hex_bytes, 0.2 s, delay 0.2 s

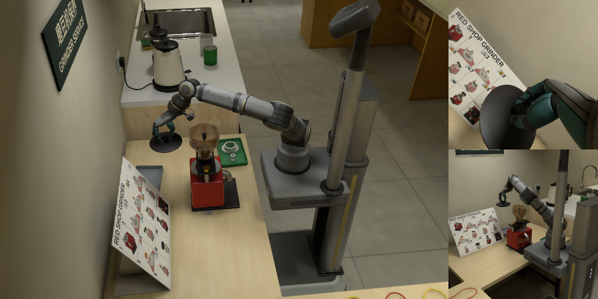R -227 900 1203, 0 100 0, -99 0 -17, 17, tips 14 22 104, 21 51 106, 6 53 105. Base. Camera 1252, -1 62 78, 100 1 0

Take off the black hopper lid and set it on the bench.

A5D7CB8B68138086D4F8C800800800800800800800800800800800800
